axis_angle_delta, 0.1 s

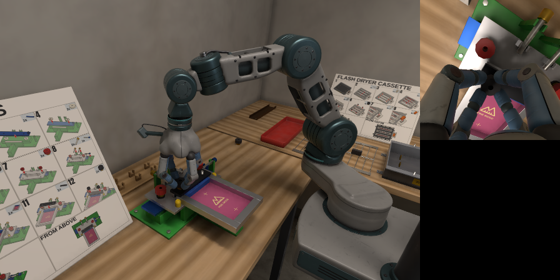R 474 226 128, -1 0 -100, -26 -97 0, 24, tips 0 -20 157, 22 0 156, 0 22 157, -21 0 157. Base. Camera 79 683 551, 50 -75 -44, -82 -57 5

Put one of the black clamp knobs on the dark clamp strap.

position: 0.1 -0.2 0.0; rotation: -0.01 0.00 -1.00 11.7; gripper: 0.9; thumb: 0.0 1.3 -0.6; index: -1.8 0.1 -0.9; middle: 0.0 -2.0 -1.0; ring: 1.9 0.1 -1.0
base: 0.0 0.0 0.0
